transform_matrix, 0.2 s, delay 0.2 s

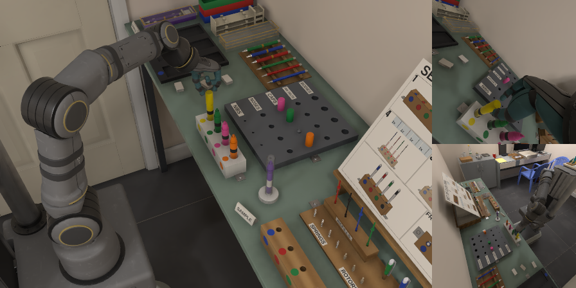R 445 230 125, 0 0 -100, 100 1 0, 11, tips 12 24 105, 13 58 106, 6 37 58. Base. Camera 147 -628 872, 24 65 -72, 92 -38 -4
matrix: -0.011 1.000 -0.002 0.445 1.000 0.011 -0.002 0.230 -0.002 -0.002 -1.000 0.125; gripper: 0.011; thumb: 0.012 0.024 0.105; index: 0.013 0.058 0.106; middle: 0.006 0.037 0.058
base: 0.000 0.000 0.000

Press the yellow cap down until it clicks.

matrix: -0.011 1.000 -0.002 0.425 1.000 0.011 -0.003 0.230 -0.003 -0.002 -1.000 0.120; gripper: 0.017; thumb: 0.012 0.019 0.105; index: 0.013 0.060 0.106; middle: 0.006 0.037 0.062
